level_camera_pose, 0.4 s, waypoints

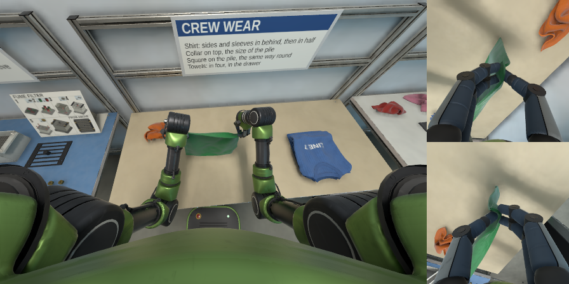R 143 638 422, 0 100 7, 55 6 -83, 0, tips 0 -8 145, 12 8 146, -12 7 146. L -152 623 392, 1 100 10, -44 -8 90, 0, tips 0 10 144, 12 -3 146, -12 -2 145. Base. Head 0 60. Camera 1703, 0 87 49, 100 0 0
R536659355500600507555506417000t500500500i500500500m500500500 L462656348501600510456492590000t500500500i500500500m500500500 B500500500 E500500

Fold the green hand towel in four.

R535668366499599510559509420000t500532478i500473485m500474486 L461664358501599514456488589000t500469480i500524485m500524485
